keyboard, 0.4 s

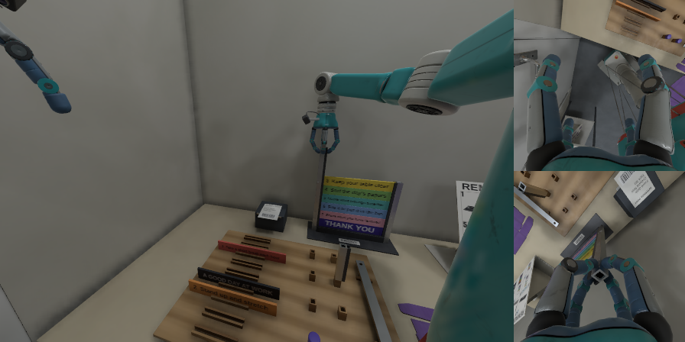R 234 119 629, 1 100 -3, 30 2 95, 11, tips 0 -12 122, 14 0 122, 0 12 122, -17 0 122. L -250 -13 141, 0 100 0, 70 0 72, 126, tips 0 73 123, 73 0 123, 0 -73 123, -73 0 123. Base. Head -46 17. Camera 453, 0 30 95, 100 0 0

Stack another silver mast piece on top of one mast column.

R> a1 r10 z9 thumb 0 -11 4 index 12 0 4 middle -2 14 4 ring -12 0 3
